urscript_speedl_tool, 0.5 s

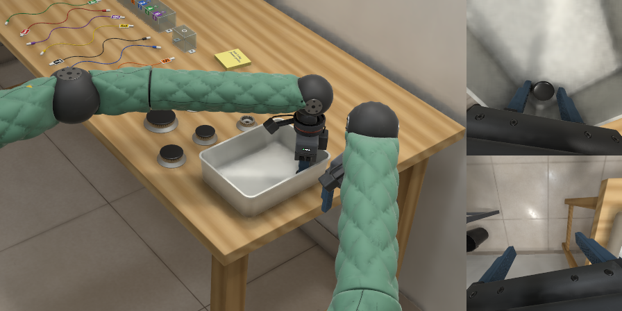R 257 966 1019, 0 100 0, -76 0 65, 110. L 203 1132 1351, 0 100 0, 11 0 99, 48. Camera 1150, 2 63 78, 100 -4 0

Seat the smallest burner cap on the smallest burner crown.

speedl(in_tool([0.000, 0.000, 0.000, 0.00, 0.00, 0.00]), a=5) # right
rq_move(0) # right
speedl(in_tool([0.000, 0.000, 0.001, 0.00, 0.00, 0.00]), a=5) # left
rq_move(187) # left
